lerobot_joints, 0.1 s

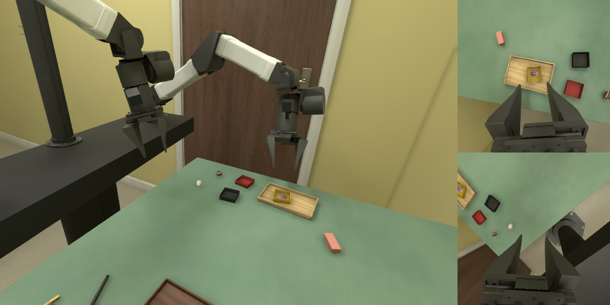R joints 61 14 107 51 104 -62, 290 -42 113, 27 1 -96, -81 -53 -24, 45. L joints 11 58 52 57 62 109, 582 81 80, 11 -50 -86, -99 -10 -6, 51. Camera 587 -454 334, -25 88 -41, 95 30 6
{"right_j1.pos": 61.4, "right_j2.pos": 14.0, "right_j3.pos": 106.5, "right_j4.pos": 51.4, "right_j5.pos": 103.8, "right_j6.pos": -61.6, "right_grip.pos": 61, "left_j1.pos": 10.8, "left_j2.pos": 57.7, "left_j3.pos": 51.9, "left_j4.pos": 57.5, "left_j5.pos": 61.7, "left_j6.pos": 108.9, "left_grip.pos": 67}

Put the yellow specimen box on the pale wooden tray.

{"done": true}
